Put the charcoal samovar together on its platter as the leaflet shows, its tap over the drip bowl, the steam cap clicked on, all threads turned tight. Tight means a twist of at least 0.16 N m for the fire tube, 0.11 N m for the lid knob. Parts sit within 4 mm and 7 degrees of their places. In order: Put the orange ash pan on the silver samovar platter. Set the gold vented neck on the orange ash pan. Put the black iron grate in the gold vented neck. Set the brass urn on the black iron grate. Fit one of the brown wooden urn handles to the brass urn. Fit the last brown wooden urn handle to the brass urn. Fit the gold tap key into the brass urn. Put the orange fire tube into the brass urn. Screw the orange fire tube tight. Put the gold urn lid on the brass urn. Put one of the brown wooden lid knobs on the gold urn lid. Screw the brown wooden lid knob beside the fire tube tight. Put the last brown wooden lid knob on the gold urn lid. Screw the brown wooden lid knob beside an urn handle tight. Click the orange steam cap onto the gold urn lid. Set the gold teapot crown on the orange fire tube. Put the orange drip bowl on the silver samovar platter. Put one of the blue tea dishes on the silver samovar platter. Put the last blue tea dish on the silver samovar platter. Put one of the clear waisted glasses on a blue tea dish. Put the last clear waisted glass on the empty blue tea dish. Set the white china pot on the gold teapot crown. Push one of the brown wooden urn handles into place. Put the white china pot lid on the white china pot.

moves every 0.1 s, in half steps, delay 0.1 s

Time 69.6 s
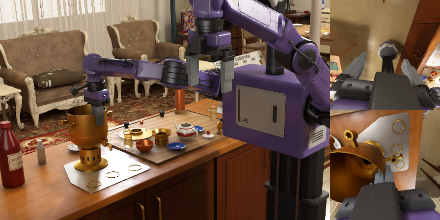C517 R433639670500600499571499430006e505584627 L524570524500600500432500573094e585558563

R504504500
R504504500
hold
hold
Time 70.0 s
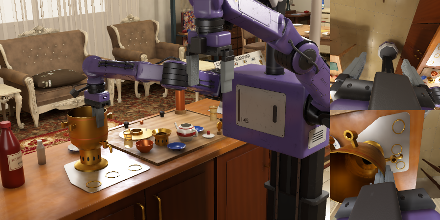C517 R433641670500600500571500430006e505584626 L524569524500600500432500573094e585558563

R502498502
hold
hold
R502492500
R502492502502500502500
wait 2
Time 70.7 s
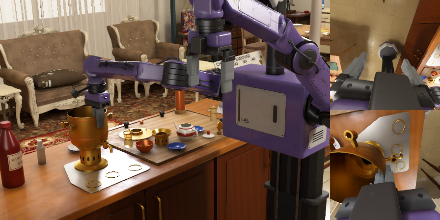C517 R433641670500600500571500430006e506584626 L524570524500600500432500573094e585558563

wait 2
R500486500
R500480500
R498480500
R498482498504502504500
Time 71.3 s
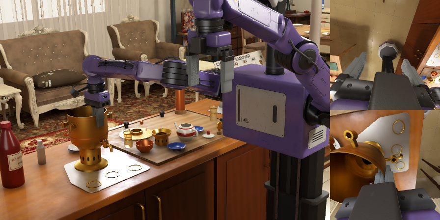C517 R433640670500600500571499430006e505584627 L524570524500600500432500573094e585558563

R500490498
R500496498
R500500498
R500502500
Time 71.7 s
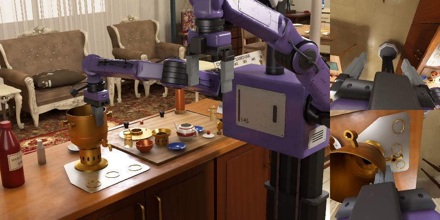C517 R433639669500600500571500429006e505583627 L524569524500600500432500573094e585558563

R502500500
hold
hold
hold
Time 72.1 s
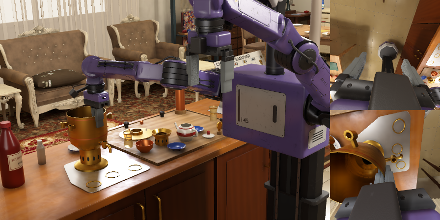C517 R432641669500600500571500429006e505584627 L524569524500600500432500573094e585558563

hold
R502498500500502500514
hold
hold
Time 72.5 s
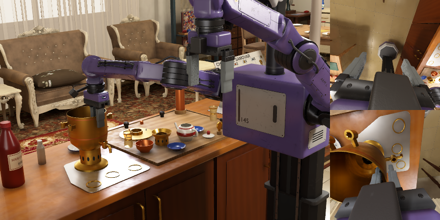C517 R432640669500600500571500429020e505584627 L524569524500600500432500573094e585558563

R500504500500500500500
R498500502
R498482500
R500460500e502482506
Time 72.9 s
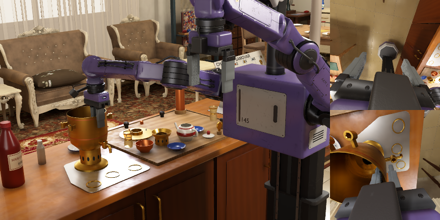C517 R433640669500600500570500429020e505584627 L524569524500600500432500573094e585558563

R502434500e505470512
R502418502e505464516
R506414506e507460517
R511422513500500500540e507462515
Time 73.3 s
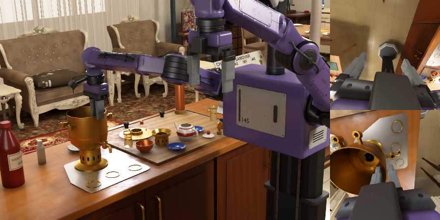C517 R433631669500600500570500429020e506580628 L524569524500600500432500573094e585558563

R526450530500500498540e509474507
R544480549500500500540e510488499
R566508573500500498528e510500493
R583520592500500500500e507508491
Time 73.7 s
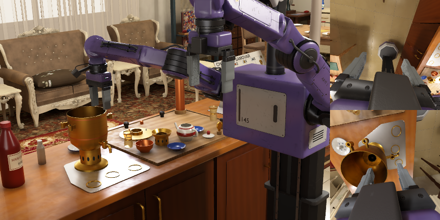C517 R437623674500600500570500429078e507575630 L524569524500600500432500573094e585558563

R594528603e502510494
R599530609e494512498
R599530611e484512503
R601530611e475512510
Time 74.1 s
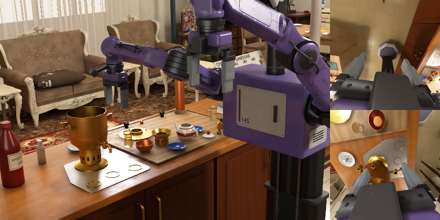C517 R451627690500600500570500429084e508577629 L524569524500600500432500573094e585558563

R601530611e463512519
R603530608e456512525
R604530606e448512534
R606528606e443512542
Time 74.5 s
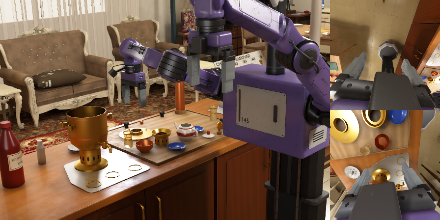C517 R466632707500600499570500429084e503578631 L524569524500600500432500573094e585558563

R610528604e438512553
R612528600e435510563
R616528597e431508573
R617528593502502498500e430508588
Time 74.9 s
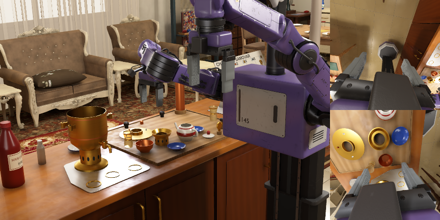C517 R482636722500600499570500429084e494580638 L524569524500600500432500573094e585558563

R621528591e429510600
R623526589e432508613
R625526587e438508627
R627524583e447508640
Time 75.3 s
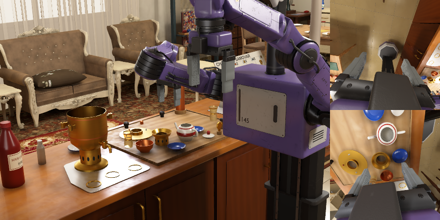C517 R501640736500600500570500429084e484580652 L524569524500600500432500573094e585558563

R631524580e457508652
R632524576e470510659
R632524574e485512666
R634524572e499518671
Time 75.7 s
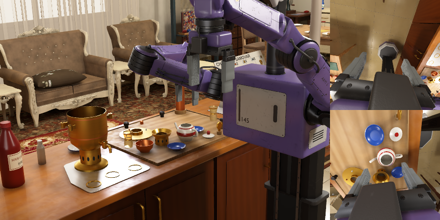C517 R520644749500600500570500428084e476581675 L524569524500600500432500573094e585557563

R636524572e513522673
R636524572e529530674
R636524570e543540669
R634528568
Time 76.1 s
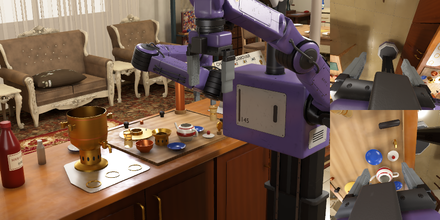C517 R541648759500600500570500428084e477583701 L524569524500600500432500573094e585558563

R621542561
R602560552e557566618
R571570537e540566581
R542570523
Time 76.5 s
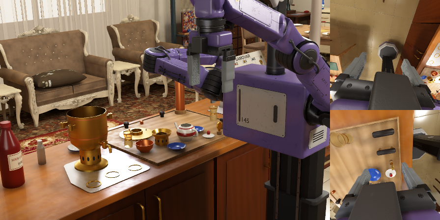C517 R559654769500600500570500428084e485591725 L524569524500600500432500573094e585558563

R519558511
R508542503
R504524502
hold
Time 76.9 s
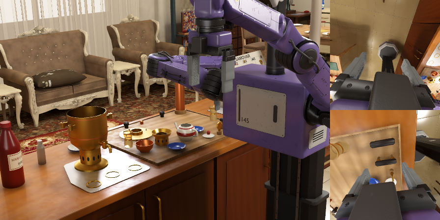C517 R562663771500600500570500428084e489598731 L524569524500600500432500573094e585558563

R500504502500502500500
hold
hold
hold
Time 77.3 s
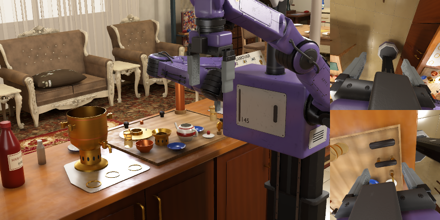C517 R562664771501600500569500428084e489598731 L524569524500600500432500573094e585558563

R502516498
R504532496500502500500
R504550496
R504556498
R502556498
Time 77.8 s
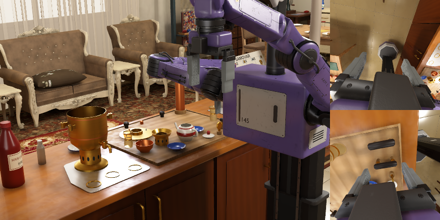C517 R563668770500600500569500427084e489599732 L524569524500600500432500573094e585558563

R502552500
R500542498
R500530500
R500518500
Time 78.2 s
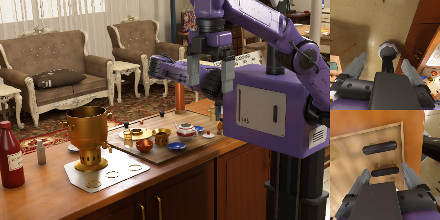C517 R563676770500600500569500427084e490600733 L524569524500600500432500573094e585558563

hold
hold
R502500500500500500495
hold
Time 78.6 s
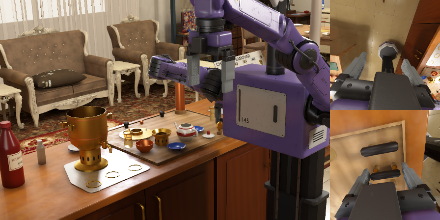C517 R563678770501600500569500427084e491601734 L524569524500600500432500573094e585558563

R500500500500500500495
R500500500
R500500500500500500495
hold
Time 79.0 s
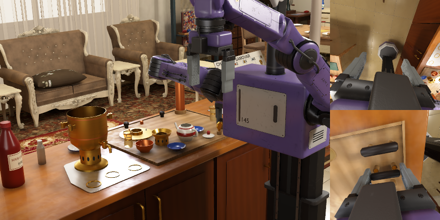C517 R563678770500600500569500427075e491601734 L524569524500600500432500573094e585558563

R500500500500500500495
hold
R500500500500500500495
hold
R500500500500500500495
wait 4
R498502500
hold
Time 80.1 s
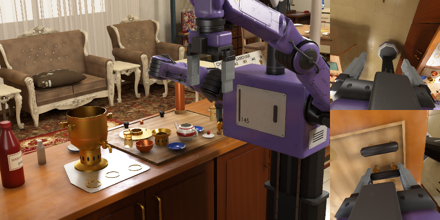C517 R563678770501600500569500427067e491601734 L524569524500600500432500573094e585558563

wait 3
R498482498
R500458498
R500420500
R500392500
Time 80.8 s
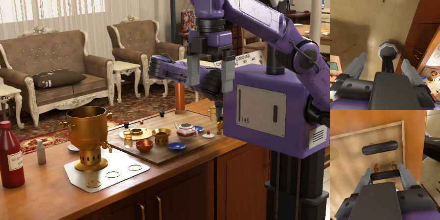C517 R563675770501600500569500427067e490600733 L524569524500600500432500573094e585558563

R500368500
R498354498
R494348496e493500492
R485346493e494512496
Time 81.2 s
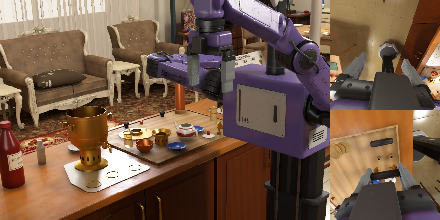C517 R562655770501600500569500427067e488598730 L524569524500600500432500573094e585558563

R465354485e485512485
R440368473
R409396459
R386424447
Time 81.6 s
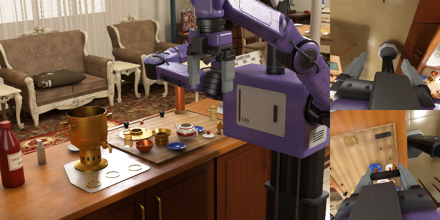C517 R557633768501600500569500427067e486598728 L524569524500600500432500573094e585558563

R369454440e433472363
R361476436e438480344
R357490435
R357496435
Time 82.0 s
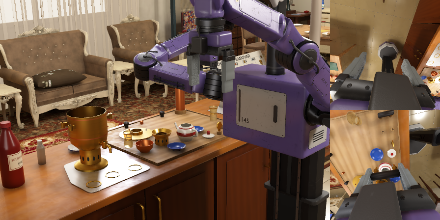C517 R537625759501600501569500427067e477594709 L524569524500600500432500573094e585558563

R357498435
R356498433e497488332
R356496431e512490339
R358496429e525490350
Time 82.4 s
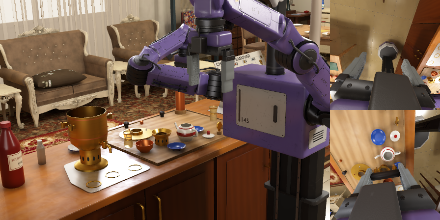C517 R515625749501600500569499427067e472592683 L524569524500600500432500573094e585558563

R358496427500498502500e535490359
R360496424e543490374
R362496422e549486386
R363496418e552484400
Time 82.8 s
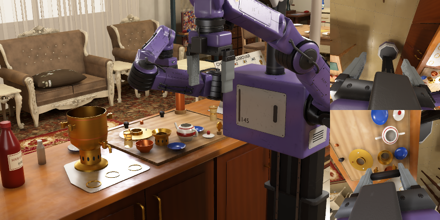C517 R494624738501600501569499428067e476591660 L524569524500600500432500573094e585558563

R363494416e553480412
R365492414e551480428
R367492410e548480440
R369492408e544480450
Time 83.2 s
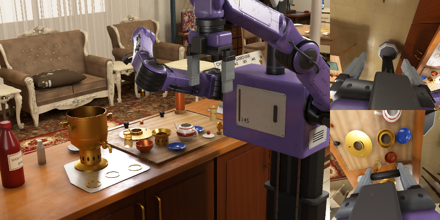C517 R473624725501600501569500428067e484589646 L524569524500600500432500573094e585558563

R370492404498498502500e539480461
R372492401e534480469
R374492399e526482478
R376492397e521480486
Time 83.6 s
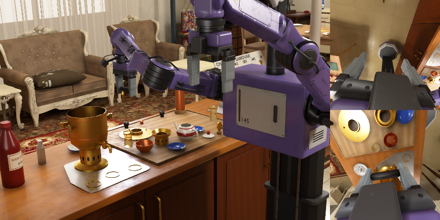C517 R454622711501600500569499428067e491586639 L524569524500600500432500573094e585558563

R378490395e514482495
R379490393e508482501
R381490393e499484510
R381490391e490484521
